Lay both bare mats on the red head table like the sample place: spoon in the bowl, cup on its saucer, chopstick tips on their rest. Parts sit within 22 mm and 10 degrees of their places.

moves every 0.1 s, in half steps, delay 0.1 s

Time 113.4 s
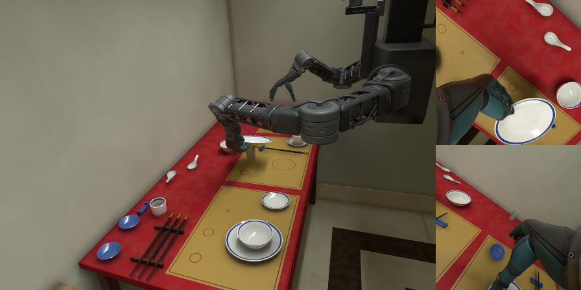C526 R569627625500600501408500539096t515488623i521606624m504606625r487607622e660619660 L508634517553550568531414540000t517457624i521445625m504444624r487448620e554582431

L595542504502524499500
L588550502499522498500t502467481m500506497
L576552503499520498500
L557544502501516498500
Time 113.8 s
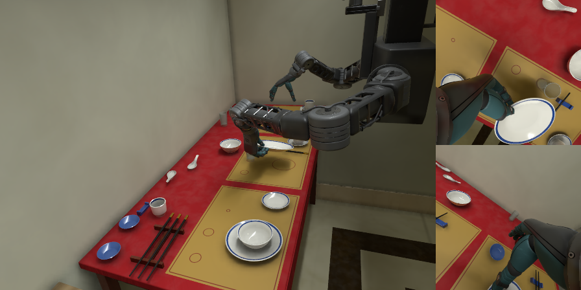C526 R569627625500600501408500539096t515488623i521606624m504606625r487607622e660619660 L527642518563551559537414535000t516457624i521445625m504444624r487448620e558584425

L538532502502510499500
L520518498502506499500
hold
L500500500
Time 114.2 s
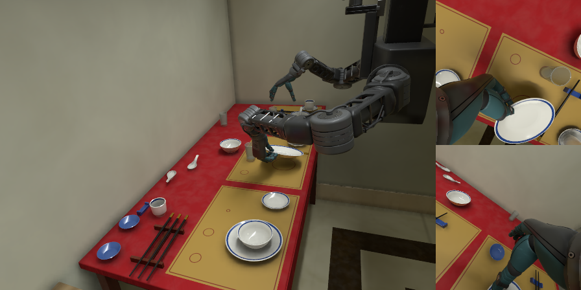C526 R569627625500600501408500539096t515488623i521606624m504606625r487607622e660619660 L535648518567550555539414531000t516457624i521445625m504444624r487448620e560586423

hold
hold
L498514499498500501500
L495532497497500503500
